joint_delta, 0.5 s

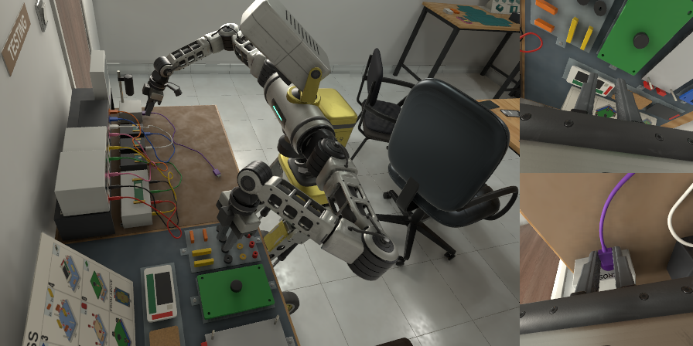R joints 102 77 -121 94 -96 51 -159, 468 -455 34, 34 -1 -94, 2 100 0, 19. L joints 102 85 -88 134 -93 93 -117, 345 326 180, 25 6 -97, -25 97 0, 26. Torso joints 368. Base. Camera 523 796 902, -32 -65 -69, -94 30 15

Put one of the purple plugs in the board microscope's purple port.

R499500500501498498501512 B500500500
